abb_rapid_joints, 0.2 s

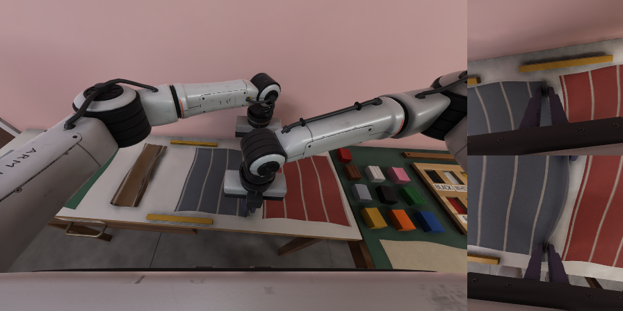R joints 91 22 -103 123 84 -79 106, 305 -45 813, 0 0 -100, -7 -100 0, 13. L joints 85 -5 -95 61 -92 84 -118, 496 -69 813, 1 1 -100, -7 -100 -1, 17. Torso joints 306. Base. Head 0 52. Camera 144 0 1268, 62 0 -79, 0 -100 0
T_ROB_R: MoveAbsJ [90.8,21.7,-102.7,122.9,83.7,-79.0,105.7], vmax, fine, tool0;
T_ROB_R: g_MoveTo 12.8;
T_ROB_L: MoveAbsJ [85.3,-5.2,-94.7,60.6,-92.4,84.2,-118.0], vmax, fine, tool0;
T_ROB_L: g_MoveTo 16.6;
Set_torso [306.2];
Set_base [0.0,0.0,0.0];
Set_head [0.0,52.1];

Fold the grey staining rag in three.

T_ROB_R: MoveAbsJ [90.6,21.8,-103.0,122.9,83.4,-79.0,105.6], vmax, fine, tool0;
T_ROB_R: g_MoveTo 10.8;
T_ROB_L: MoveAbsJ [85.0,-5.1,-94.6,60.3,-92.2,84.0,-118.3], vmax, fine, tool0;
T_ROB_L: g_MoveTo 14.5;
Set_base [-0.1,0.0,0.0];
